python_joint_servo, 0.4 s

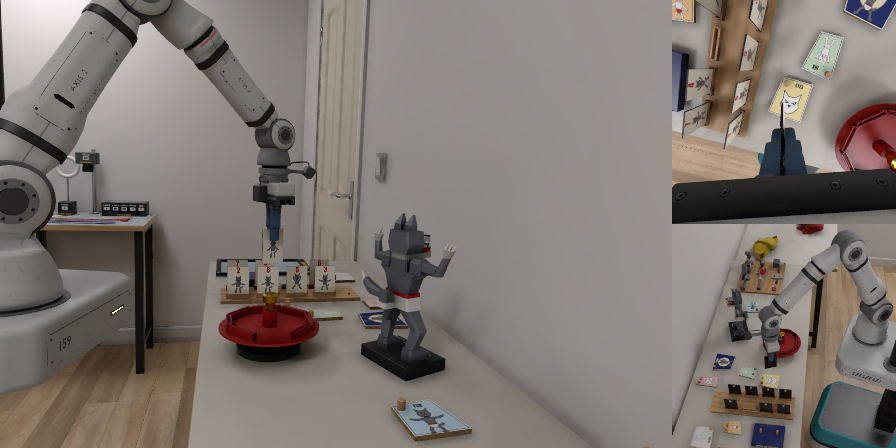R joints -46 24 108 0 47 9, 409 359 180, 0 1 -100, 60 -80 0, 2. Torso joints 505. Camera 579 -691 351, -3 99 -13, 100 3 5
arm.servo_j([-0.798, 0.423, 1.884, 0.004, 0.824, 0.150])
arm.gripper.move(0.002)
torso.move(0.505)

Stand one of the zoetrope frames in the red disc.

arm.servo_j([-0.623, 0.227, 2.179, -0.005, 0.732, -0.325])
arm.gripper.move(0.000)
